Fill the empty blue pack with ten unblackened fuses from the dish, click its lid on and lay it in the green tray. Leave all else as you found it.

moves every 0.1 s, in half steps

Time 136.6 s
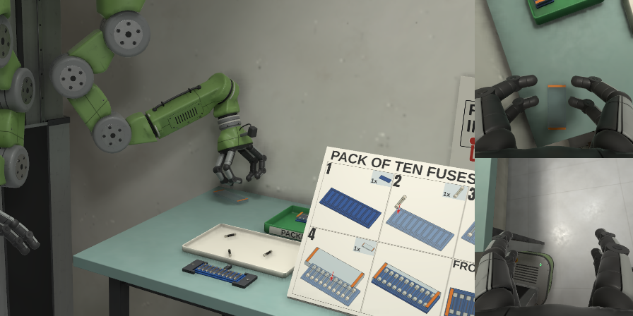C516 R400639539553582481449513415126t518426647i518574647m482574647r482426647e376617621 L513640680528592472425503434047t518531631i518469631m482469631r482531631e428607674

L454530525500494510500
L475516514500496507500
hold
L500500500502500501500
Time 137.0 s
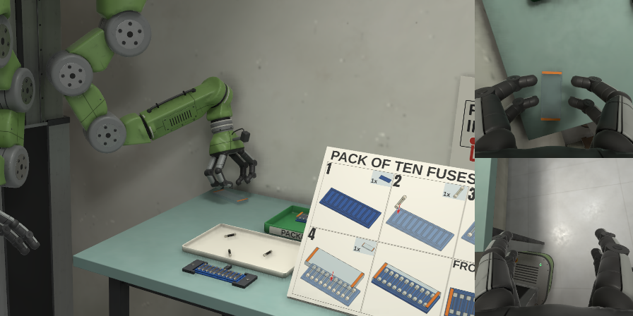C516 R400639539553582481449513415126t518426647i518574647m482574647r482426647e376617621 L509643682525593472427500432047t518531631i518469631m482469631r482531631e424607672

L500500500
hold
hold
L503512502
L505526506500502500500
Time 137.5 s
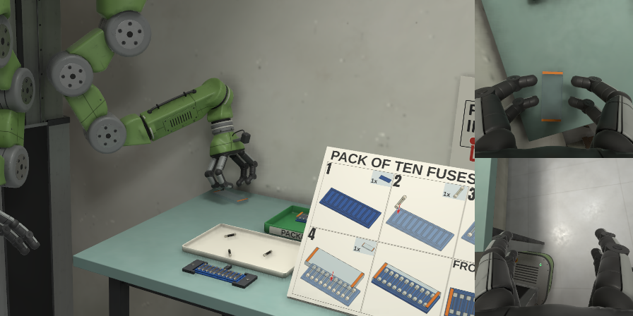C516 R400639539553582481449513415126t518426647i518574647m482574647r482426647e376617621 L509645682525593473426500432047t518531631i518469631m482469631r482531631e425607672

L504530505
L502526501
L500518500
L500510500
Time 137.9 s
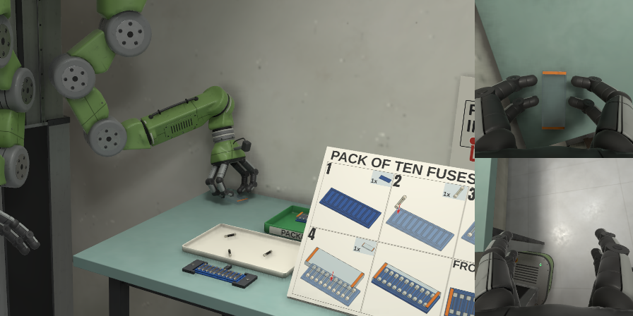C516 R400639539553582481449513415126t518426647i518574647m482574647r482426647e376617621 L510650683525593472426500433047t518531631i518469631m482469631r482531631e425609672

hold
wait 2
Lt500496500i500505500m500505500r500495500
hold
Li500505500m500505500r500495500
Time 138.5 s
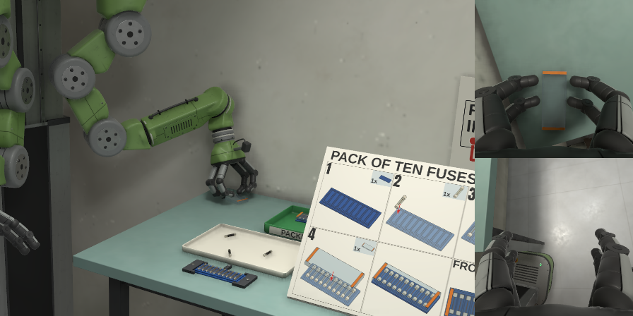C516 R400639539553582481449513415126t518426647i518574647m482574647r482426647e376617621 L510650683525593473426500433041t518529631i518472631m482472631r482528631e425609672

Lt500499499i500501499m500501499r500499499
Lt500496498i500506497m500506497r500494497
Lt500499500i500502500m500502500r500498500
Lt500499499i500504499m500504499r500496499
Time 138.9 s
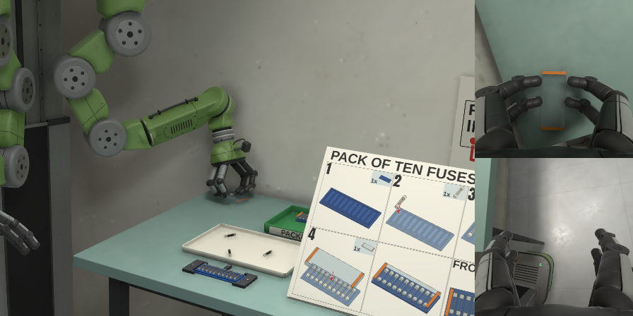C516 R400639539553582481449513415126t518426647i518574647m482574647r482426647e376617621 L510650683525593473426500433033t518526630i518476629m482475630r482525630e425609672

Lt500498499i500504499m500506498r500494498
L497498500t500496499i500506498m500508498r500492498
L497490500t500496499i500506498m500509497r500491497
L500482500t500501502i500496502m500501501r500499501
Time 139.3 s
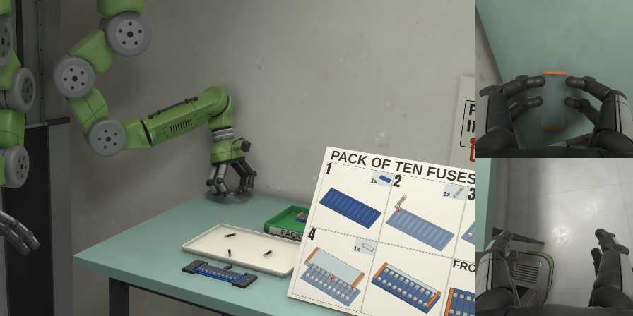C516 R400639539553582481449513415126t518426647i518574647m482574647r482426647e376617621 L509649683525593473426500433025t518523629i518481628m482475630r482525630e424609672

L500478500
L500476500
L500472500
L500474500m500501499r500499499
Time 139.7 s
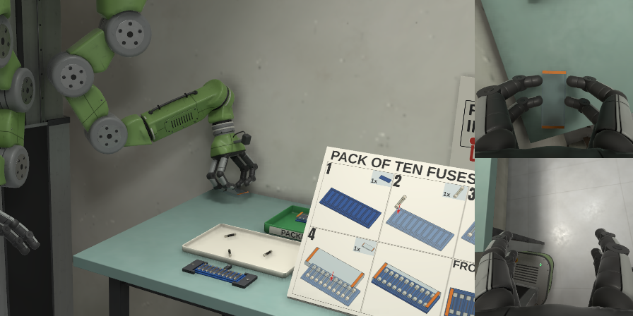C516 R400639539553582481449513415126t518426647i518574647m482574647r482426647e376617621 L509645683525593473426500433032t518525631i518476630m482475631r482525631e425607672

hold
hold
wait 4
Lr500498499
hold
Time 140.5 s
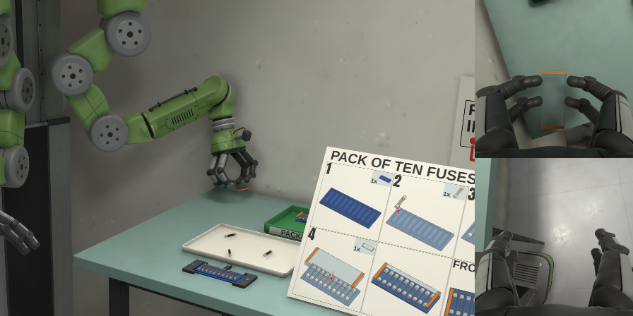C516 R400639539553582481449513415126t518426647i518574647m482574647r482426647e376617621 L510643683525593473426500433033t518525631i518476631m482475631r482525631e426606672

hold
L518500489498504493500m500502499
L541498476495508486500
L563498463494512478500
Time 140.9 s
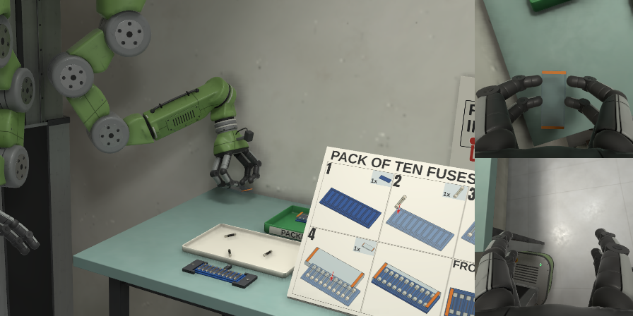C516 R400639539553582481449513415126t518426647i518574647m482574647r482426647e376617621 L514643680528591470424502435033t518525631i518476631m482475631r482525630e427607673

L578498454493514472500
L588496446495514471500
L592494442495514471500
Re500498500 L590492438495512471500e540526510
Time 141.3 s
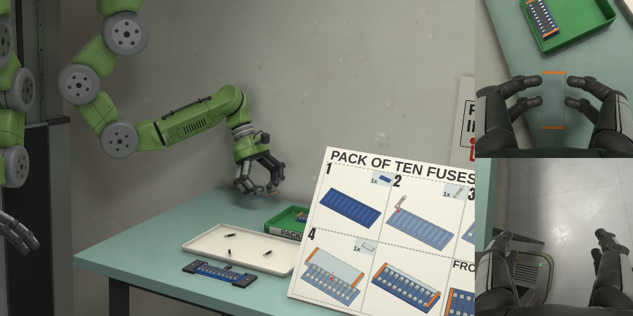C516 R400639539553582481449513415126t518426647i518574647m482574647r482426647e376617621 L531642669541584464420515442033t518525631i518476631m482475631r482525630e434612676

L587492435496512472500m500503499
L581488429499510474500
L579486422500508480500
L568484413501504486500
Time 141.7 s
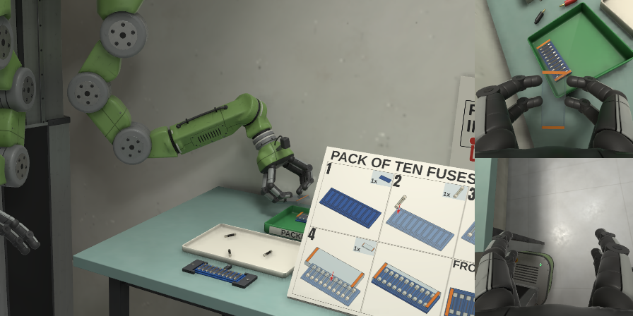C516 R400639539553582481449513415126t518426647i518574647m482574647r482426647e376617621 L549640655551576459419527448033t518525631i518476631m482475631r482525630e443615677

L554482405502500491500
L528482396503496500500
L505484391504492508500r500497499
L476488392504486515500
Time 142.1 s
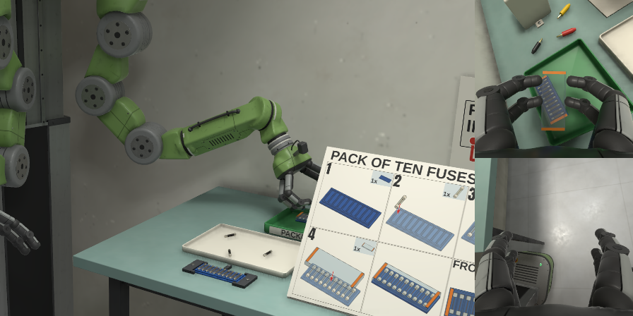C516 R400639539553582481449513415126t518426647i518574647m482574647r482426647e376617621 L556637637552576461420529448033t518525631i518476631m482475631r482525631e452613673

L457490397503482520500
L442496404503482522500
L434498408503482520500
L429502411503482520500e500488470
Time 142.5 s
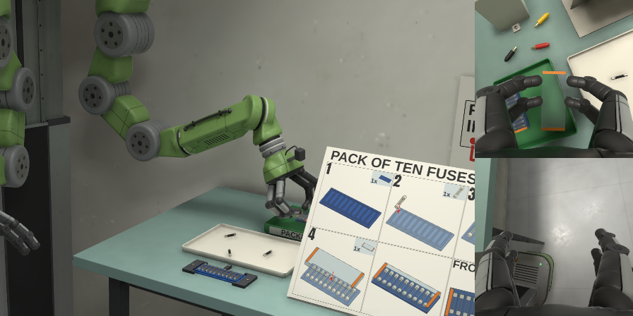C516 R400639539553582481449513415126t518426647i518574647m482574647r482426647e376617621 L545636614545584471424519438033t518525631i518476631m482475631r482525631e454610667

L428506413501480518500e501490468
L428506413500480517500r500496499e503488467
L428508413500480517500r500496499e503486462
L431508413499482514500r500496499
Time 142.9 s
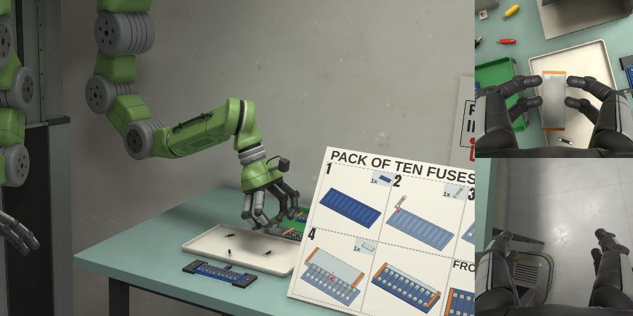C516 R400639539553582481449513415126t518426647i518574647m482574647r482426647e376616621 L530638596538590477432511427033t518525631i518476631m482475631r482525631e454607660

L434510412498482513500m500503499r500496499
L435510411497482510500
L439510409497482510500
L444510412496482509500m500504499
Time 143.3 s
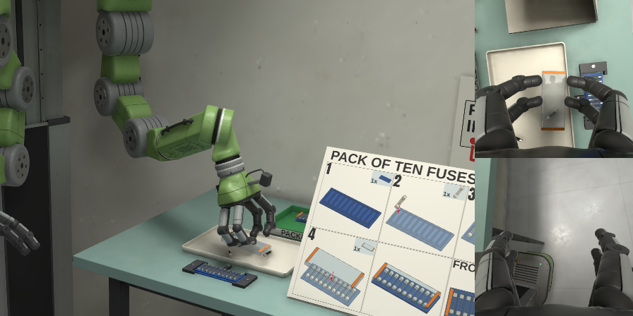C516 R400639539553582481449513415126t518426647i518574647m482574647r482426647e376616621 L517641577534592482442505419033t518525631i518476631m482475631r482525631e454604650

L453510419494484508500r500496499
L462508434495486506500
L473504449495490506500
L485502474
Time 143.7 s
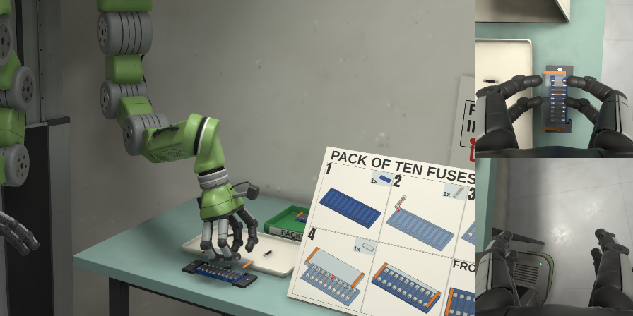C516 R400639539553582481449513415126t518426647i518574647m482574647r482426647e376616622 L509643563531593483451501413033t518525631i518476631m482475631r482525631e455600641

hold
L500498503498500499500
hold
hold
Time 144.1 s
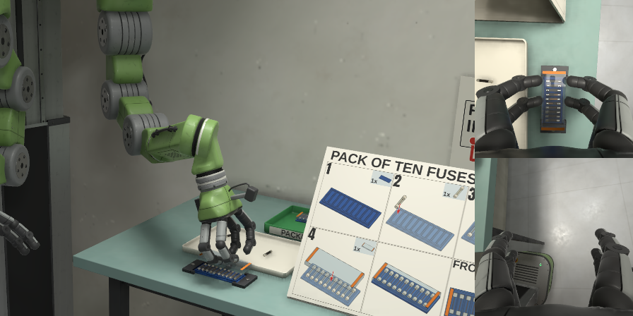C516 R400639539553582481449513415126t518426647i518574647m482574647r482426647e376616622 L509643562531593482451500413033t518525631i518476631m482475631r482525631e455600640

L499500502
Lr500495498
hold
Lm500505498
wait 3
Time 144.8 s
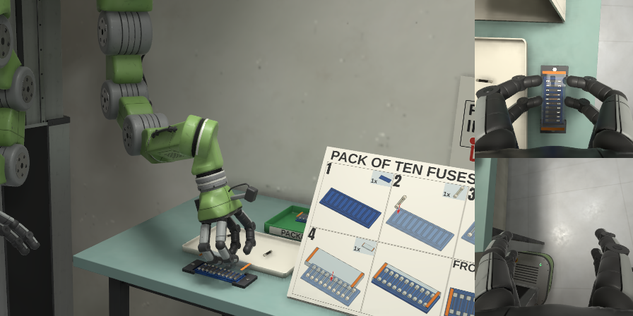C516 R400639539553582481449513415126t518426647i518574647m482574647r482426647e376616621 L508643562531593482451500413033t518525631i518476631m482475631r482525631e455600640

L491510506495500494500
L482522511491502488500
L483526510493502490500
L492518504
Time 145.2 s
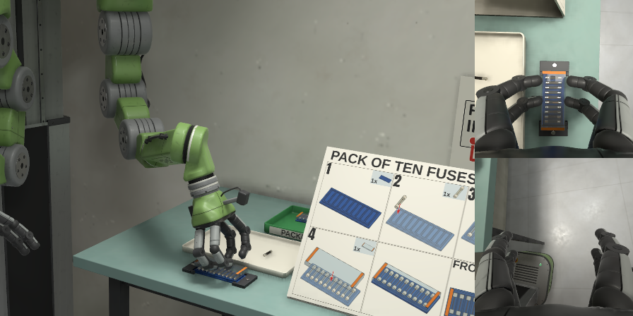C516 R400639539553582481449513415126t518426647i518574647m482574647r482426647e376616621 L506646563536591478450499413033t518525631i518476631m482475631r482525631e451604645

L499514502
L500510503
L499506502
L499504502m500506498
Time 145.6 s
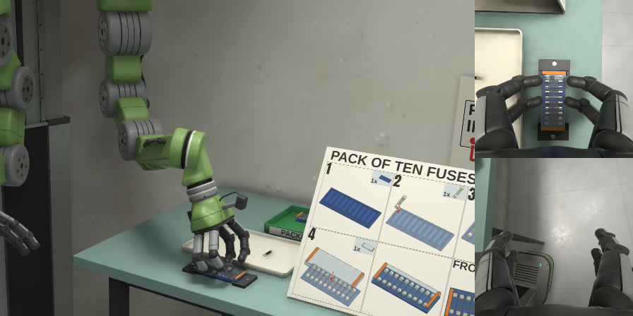C516 R400639539553582481449513415126t518426647i518574647m482574647r482426647e376616621 L506648563537590478450499413033t518525631i518476631m482475631r482525631e451605645

Lr500495498
L499504502m500506498
hold
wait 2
L499510502
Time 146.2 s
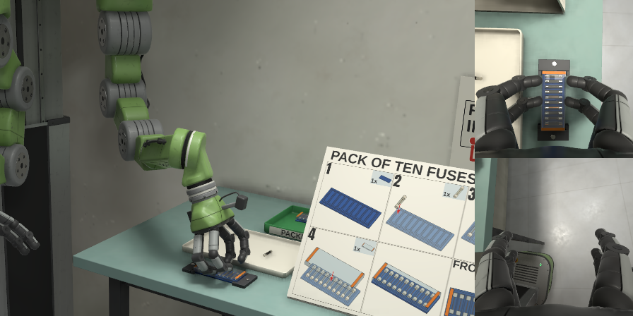C516 R400639539553582481449513415126t518426647i518574647m482574647r482426647e376616621 L506649563537590478450499413033t518525631i518476631m482475630r482525631e451605645

L499518502
L499524502r500494498
L498528503m500507499
L498526503
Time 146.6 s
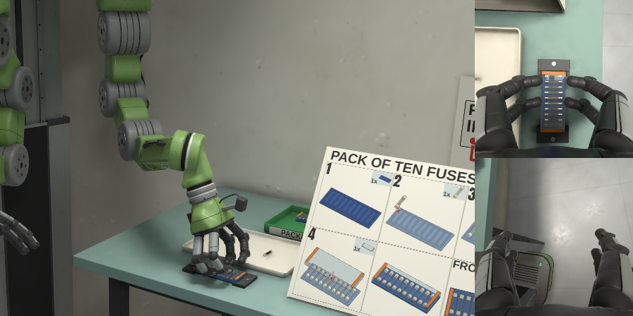C516 R400639539554582481449513415126t518426647i518574647m482574647r482426647e376616621 L506650562537590477450498413033t518525631i518476631m482474629r482525629e451605645

L499524504
L499514504m500508501r500494500
L499502504r500494501
L498496503m500508501
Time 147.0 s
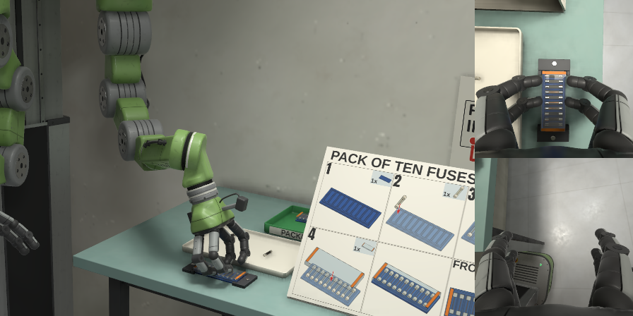C516 R400639539554582481449513415126t518426647i518574647m482574647r482426647e376616621 L506649563536590478450498413033t518525631i518476631m482475630r482525630e451605645

L499490502
L499486502
L499482502
L499478502r500493498
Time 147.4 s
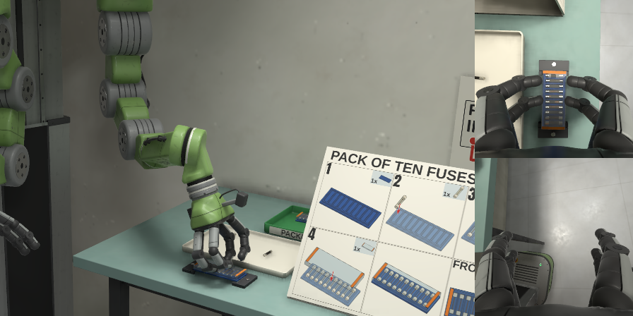C516 R400639539553582481449513415126t518426647i518574647m482574647r482426647e376616621 L506647563536590478450499413033t518525631i518476631m482476632r482525632e451604645

L499476502
L500472500m500506497
L499472502r500493497
L499480502m500506496
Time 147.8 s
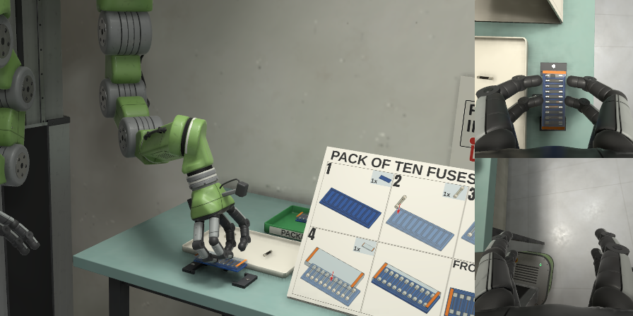C516 R400639539553582481449513415126t518426647i518574647m482574647r482426647e376616621 L506641562537590478450499413033t518525631i518476631m482476632r482525632e451603645

Lr500493496
Lm500506496
Lr500493496
hold
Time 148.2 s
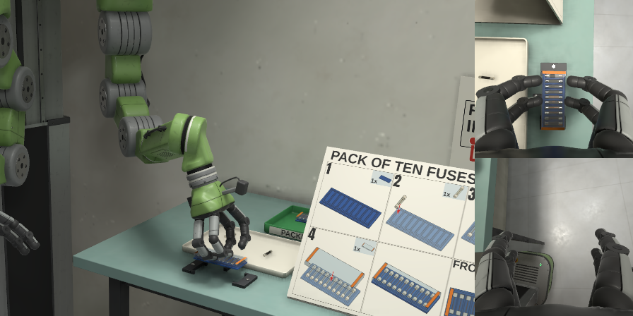C516 R400639539553582481449513415126t518426647i518574647m482574647r482426647e376616621 L506641562537590478450499413033t518525631i518476631m482475631r482525631e451602644

hold
hold
hold
L500498503m500507496
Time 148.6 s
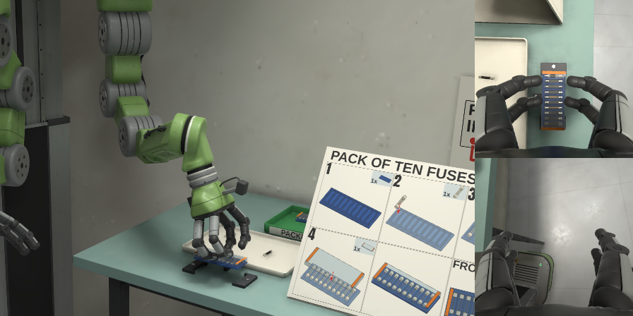C516 R400639539553582481449513415126t518426647i518574647m482574647r482426647e376616621 L506641562537590478450499413033t518525631i518476631m482475631r482525631e451602644

hold
hold
hold
Lr500492496
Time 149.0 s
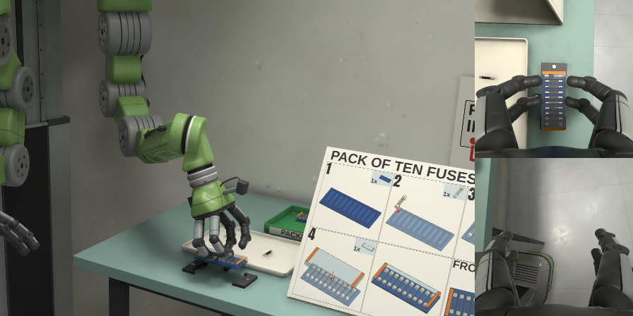C516 R400639539553582481449513415126t518426647i518574647m482574647r482426647e376616621 L506641563537590478450499413033t518525631i518476631m482475630r482525631e451602644

L506496512
L520492533m500508497e502508517
L538490556502500501500e505512529
L554492578e508510539
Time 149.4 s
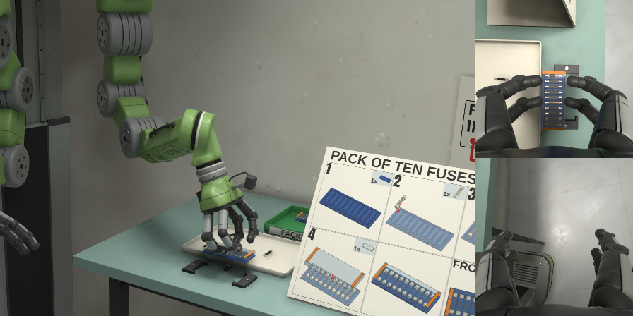C516 R400639539553582481449513415126t518426647i518574647m482574647r482426647e376616621 L512640570536591478450499413033t518525631i518476631m482475630r482525630e452604648

L564490588e507508543
L569492595m500508498e507508543
L569494597e510508540
L569494597499498502500m500509498e511504536
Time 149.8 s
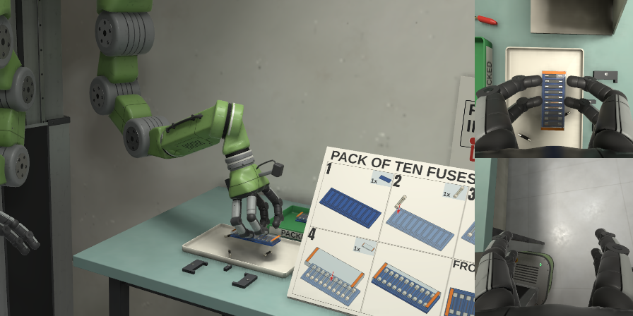C516 R400639539553582481449513415126t518426647i518574647m482574647r482426647e376616621 L526638590536591478450498413033t518525631i518476631m482475631r482525630e454605657

L569494595m500509497e513502530
L570494596e516502525
L570494596503498500500e520500523
L570494596r500492497e524498521
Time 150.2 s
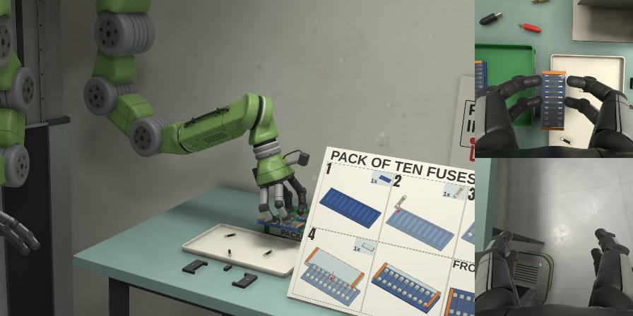C516 R400639539553582481449513415126t518426647i518574647m482574647r482426647e376616621 L541638609535591478451498413033t518525631i518476631m482475631r482525630e457606662

L567492593e527496518
L564492588500498500500m500509496e530496517
L553492575e526496515
L543494560501498498500m500510496e523496512
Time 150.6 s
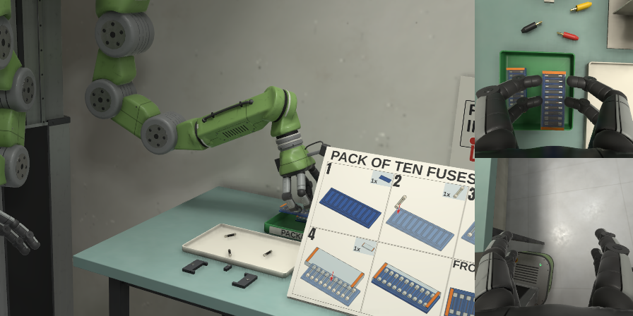C516 R400639539553582481449513415126t518426647i518574647m482574647r482426647e376617621 L553637626535591478452497413033t518525631i518476631m482475631r482525630e463605666

L528496539e514496508
L512496517501498498500m500510495e508498503
Lr500492497e502500501
hold
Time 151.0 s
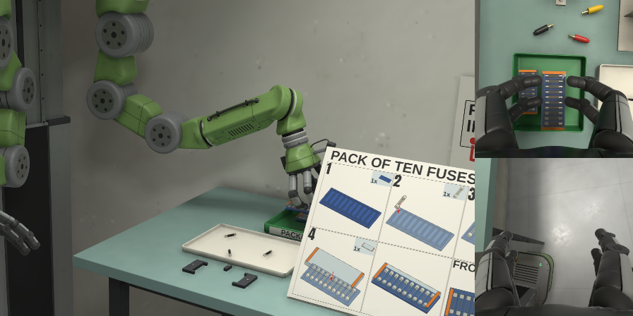C516 R400639539553582481449513415126t518426647i518574647m482574647r482426647e376617621 L556636629535591479452498412033t518525631i518476631m482475631r482525631e465604667

Lr500492497
hold
L499498502
Lr500491497
hold
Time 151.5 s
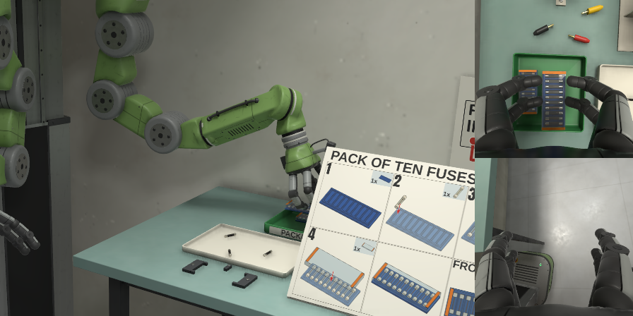C516 R400639539553582481449513415126t518426647i518574647m482574647r482426647e376617621 L556636629536591479452498412033t518525631i518476631m482476630r482525631e465604667

hold
hold
Lr500490496
L498498499
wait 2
L497498500r500490495
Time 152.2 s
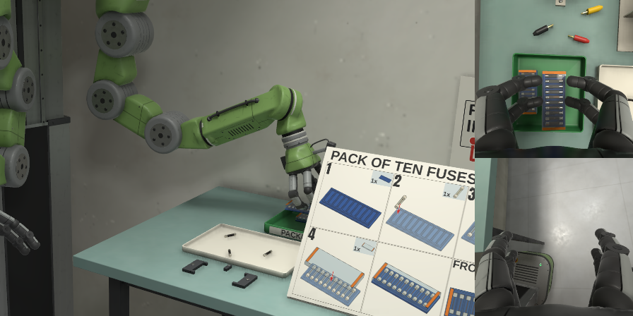C516 R400639539553582481449513415126t518426647i518574647m482574647r482426647e376617621 L556636629536591479452498412033t518525631i518476631m482476630r482526631e465604666

Lm500509497
L497502500
L499524502499502502500r500489495
L499546502498506503500
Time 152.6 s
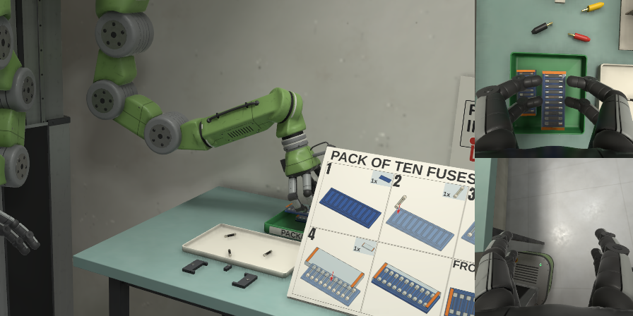C516 R400639539553582481449513415126t518426647i518574647m482574647r482426647e376617621 L556638629535591479452498412033t518525631i518476631m482475631r482525631e465605667

L499550502
L499538502
L499524502
L499516502
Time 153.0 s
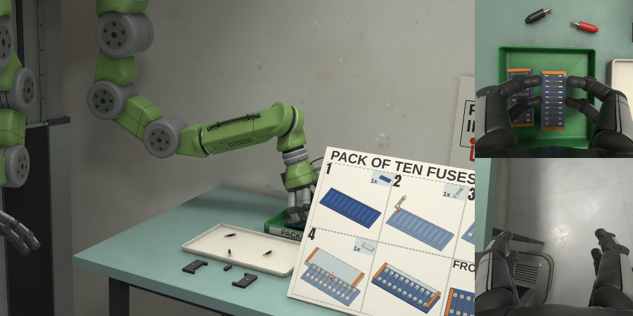C516 R400639539553582481449513415126t518426647i518574647m482574647r482426647e376617621 L556647629534591477450497413033t518525631i518476631m482475631r482525631e464607667

L499508502
L497506500t500502499i500497500m500507496r500492496
Lt500506499i500493500m500502496r500497496
Lm500501497r500498497
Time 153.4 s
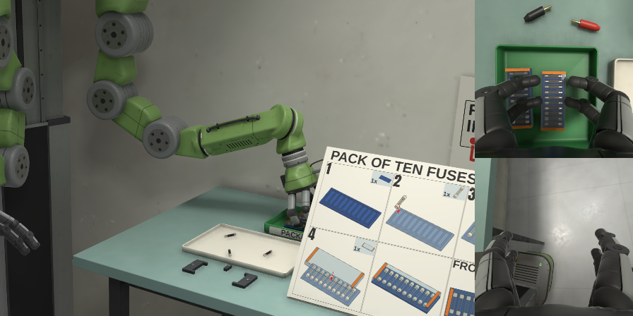C516 R400639539553582481449513415126t518426647i518574647m482574647r482426647e376617621 L556648629534591477450497413041t518529630i518472631m482475629r482525629e464608667

Lt500504500m500500498r500499497
Lm500499499r500500499
Lm500499500r500501499
Lm500498501r500502500
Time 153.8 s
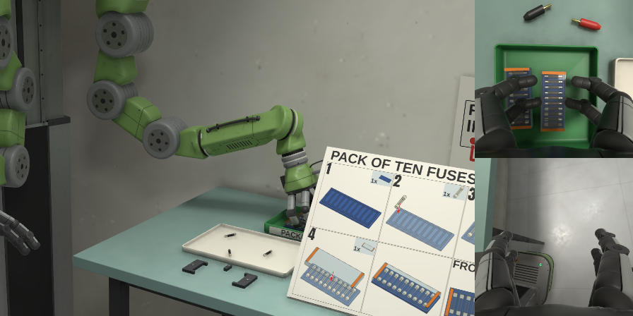C516 R400639539553582481449513415126t518426647i518574647m482574647r482426647e376617621 L556649629534591477450497413046t518531630i518469631m482474628r482525628e464608667

L499498502m500496502r500504501
Lm500496502r500505502
Lm500496502r500504502
Lm500496502r500503502
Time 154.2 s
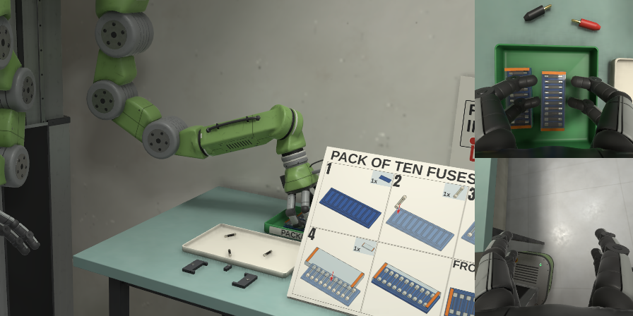C516 R400639539553582481449513415126t518426647i518574647m482574647r482426647e376617621 L556648629534591477450497413046t518531630i518469631m482472629r482530630e464608667

L499498502m500496502r500501501
L499490502m500496502
L499478502m500496502
L499460502
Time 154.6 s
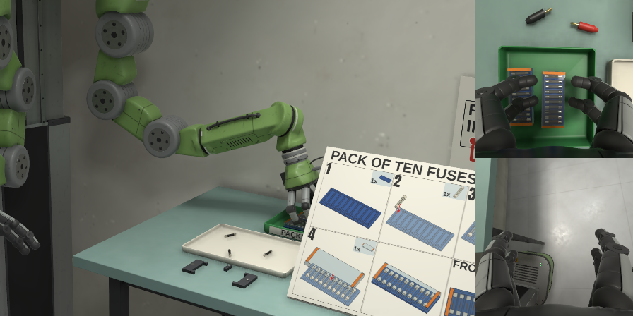C516 R400639539553582481449513415126t518426647i518574647m482574647r482426647e376617621 L556646629534591477450497413046t518531630i518469631m482468631r482531630e464607667

L499444502m500500499
L492428504m500501499
L486420509
L479424514m500501500e500478503
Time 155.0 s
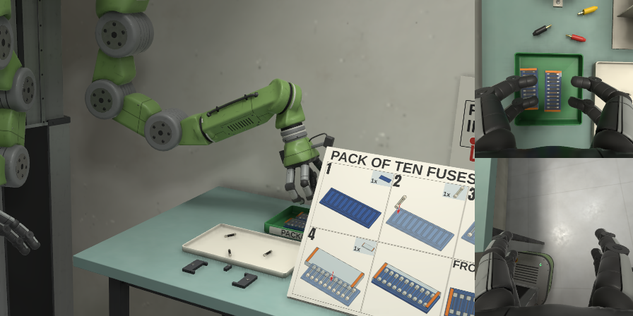C516 R400639539553582481449513415126t518426647i518574647m482574647r482426647e376617621 L554631630534591477450497413046t518531630i518469631m482468631r482531630e465603667

L476436515e499482504
L480458513e499488502
L487476508
hold
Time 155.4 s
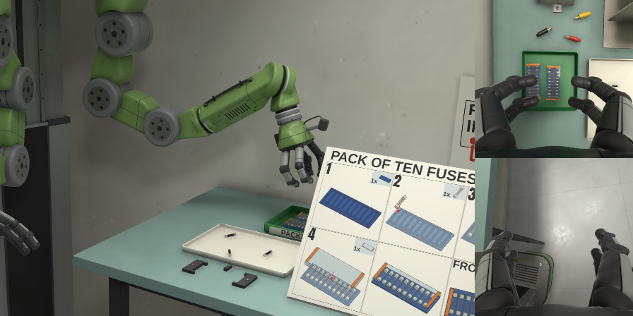C516 R400639539553582481449513415126t518426647i518574647m482574647r482426647e376616621 L551623632534591477450497413046t518531630i518469631m482469631r482531630e464600668

hold
hold
hold
hold
